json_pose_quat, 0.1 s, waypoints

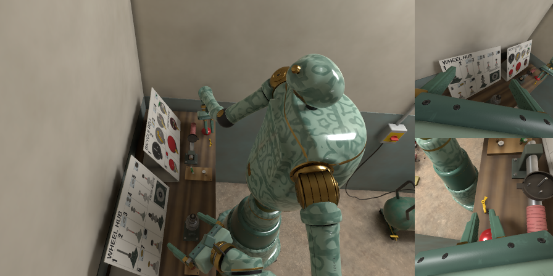R 296 -386 56, -17 62 -77, 96 28 1, 22. L 385 333 433, 68 -58 -44, -65 -76 0, 110. Base. Camera 383 608 1177, -5 -64 -76, -100 -1 8
{"right": {"position": [0.296, -0.386, 0.056], "rotation": [0.270, -0.562, -0.753, -0.210], "gripper": 0.022}, "left": {"position": [0.385, 0.333, 0.433], "rotation": [0.184, 0.798, -0.292, 0.494], "gripper": 0.110}, "base": [0.000, 0.000, 0.000]}

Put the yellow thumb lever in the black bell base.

{"right": {"position": [0.292, -0.372, 0.033], "rotation": [0.266, -0.559, -0.757, -0.208]}}
